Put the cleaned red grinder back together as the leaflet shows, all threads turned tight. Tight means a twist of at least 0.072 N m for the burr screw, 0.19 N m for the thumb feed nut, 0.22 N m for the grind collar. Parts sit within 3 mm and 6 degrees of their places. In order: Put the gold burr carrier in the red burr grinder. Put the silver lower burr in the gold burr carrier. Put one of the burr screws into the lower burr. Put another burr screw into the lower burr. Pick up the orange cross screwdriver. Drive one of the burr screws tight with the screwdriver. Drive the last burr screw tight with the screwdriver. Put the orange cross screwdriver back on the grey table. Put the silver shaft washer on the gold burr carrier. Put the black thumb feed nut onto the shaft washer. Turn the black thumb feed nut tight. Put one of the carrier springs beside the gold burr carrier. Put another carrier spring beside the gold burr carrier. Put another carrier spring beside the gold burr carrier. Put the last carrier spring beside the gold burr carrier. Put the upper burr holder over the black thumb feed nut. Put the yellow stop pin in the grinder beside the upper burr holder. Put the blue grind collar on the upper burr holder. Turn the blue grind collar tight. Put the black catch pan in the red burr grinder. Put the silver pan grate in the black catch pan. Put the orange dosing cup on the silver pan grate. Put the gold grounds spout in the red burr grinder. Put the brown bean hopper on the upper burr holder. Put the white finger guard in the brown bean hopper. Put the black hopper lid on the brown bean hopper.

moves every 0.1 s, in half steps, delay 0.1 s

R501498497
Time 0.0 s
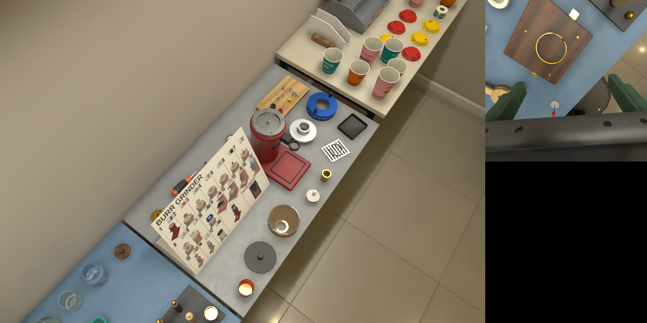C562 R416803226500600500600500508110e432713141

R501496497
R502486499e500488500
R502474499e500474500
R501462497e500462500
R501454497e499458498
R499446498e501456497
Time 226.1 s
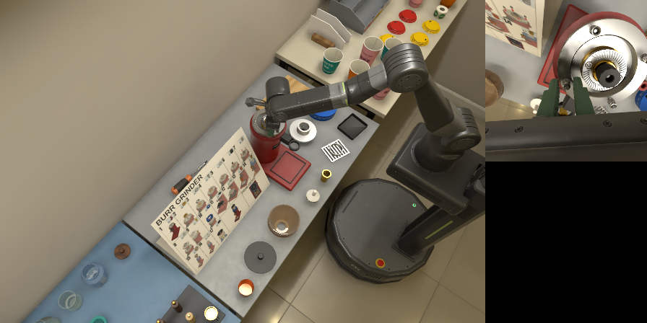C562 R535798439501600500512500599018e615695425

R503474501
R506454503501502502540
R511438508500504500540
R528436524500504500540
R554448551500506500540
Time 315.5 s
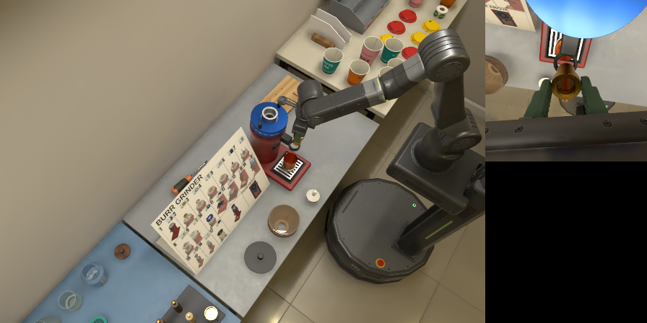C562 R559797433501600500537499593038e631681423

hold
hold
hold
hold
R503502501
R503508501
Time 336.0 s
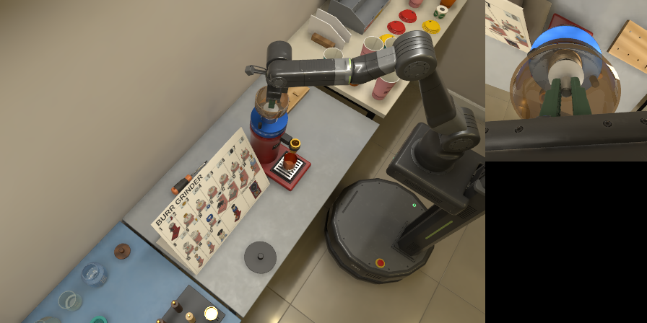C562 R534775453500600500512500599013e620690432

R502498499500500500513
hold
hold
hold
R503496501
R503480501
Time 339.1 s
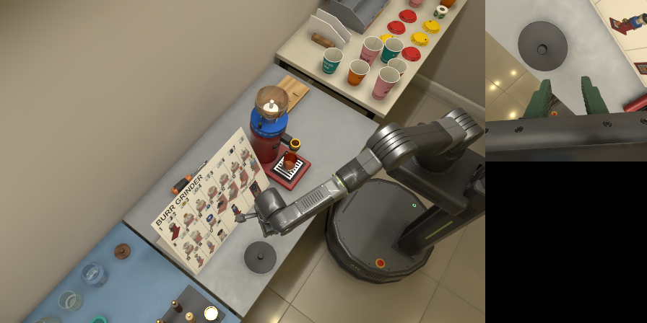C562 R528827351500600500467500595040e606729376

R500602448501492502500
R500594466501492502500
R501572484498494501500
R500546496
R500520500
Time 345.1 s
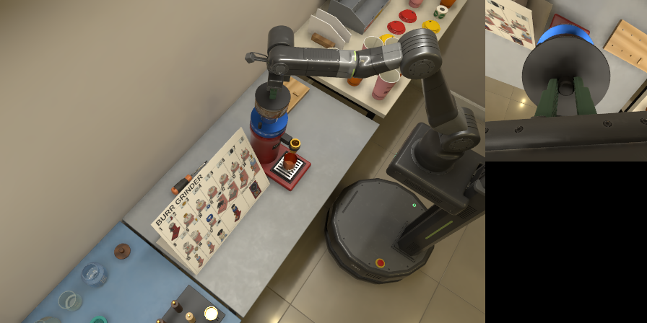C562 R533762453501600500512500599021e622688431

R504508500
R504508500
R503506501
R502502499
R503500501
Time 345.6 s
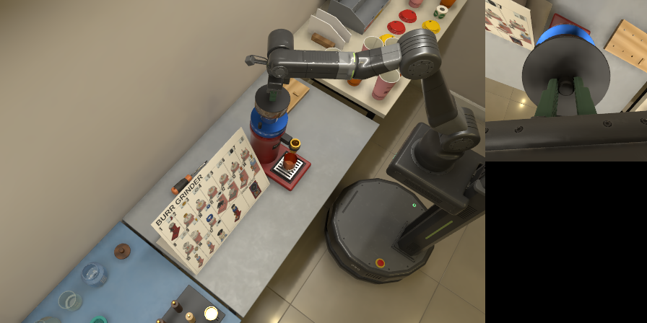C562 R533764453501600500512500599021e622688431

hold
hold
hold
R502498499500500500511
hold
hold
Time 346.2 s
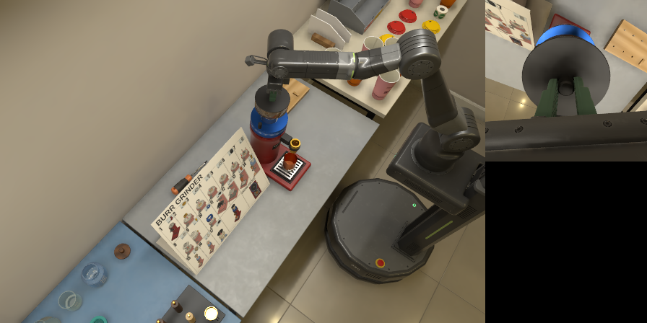C562 R533764453501600500512500599021e622688431

R504498500
R504496500
R504488500
R503480501
R503474501
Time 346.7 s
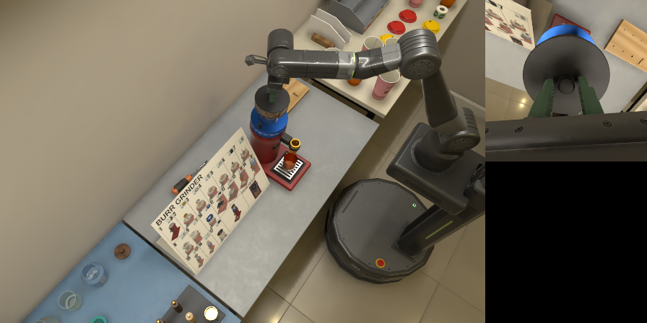C562 R533762452501600500512500599032e622688431

R507472501
R520470499
R533470494
R541470492
R541472492
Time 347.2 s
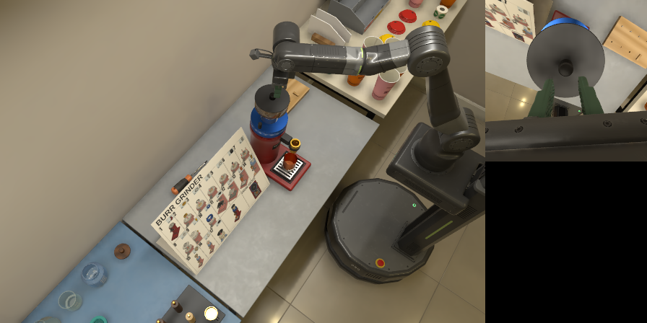C562 R539755451500600500512500599032e628683431

R542472494
R539474493
R525482496
R511492499
hold
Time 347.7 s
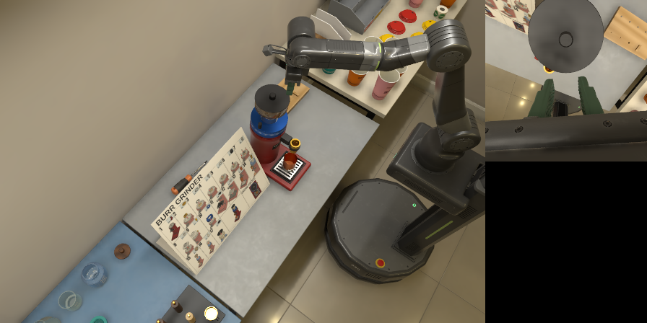C562 R546750450501600500512500599032e635679430

hold
hold
hold
hold
hold
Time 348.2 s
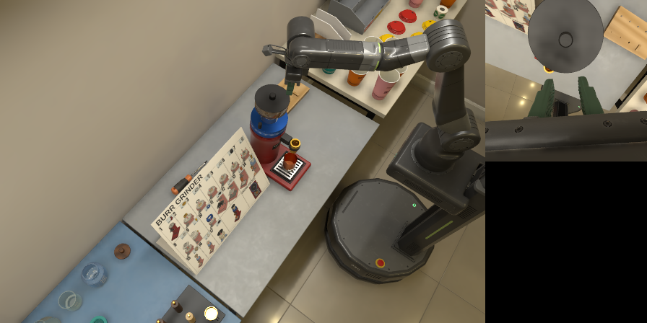C562 R546750450501600500512500599032e635679430

hold
hold
hold
hold
hold
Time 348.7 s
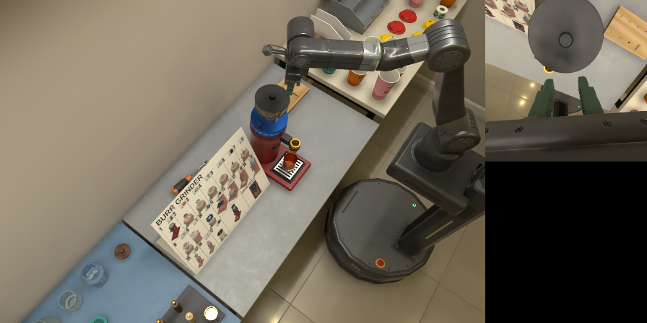C562 R546750450501600500512500599032e635679430

done
